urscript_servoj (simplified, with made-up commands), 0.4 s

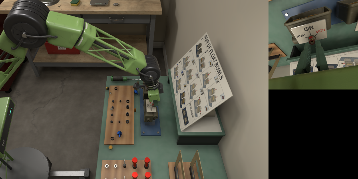R joints 6 40 86 -2 42 6, 983 -102 1025, 20 -5 -98, 19 98 -1, 14. Torso joints 610. Base. Camera 740 -722 1866, 14 65 -75, 98 -20 1
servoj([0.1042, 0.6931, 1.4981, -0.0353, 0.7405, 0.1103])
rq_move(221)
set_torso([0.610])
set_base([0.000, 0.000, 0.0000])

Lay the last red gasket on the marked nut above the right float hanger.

servoj([0.1037, 0.6918, 1.5063, -0.0371, 0.7276, 0.1123])
rq_move(224)
set_base([0.000, 0.000, 0.0001])
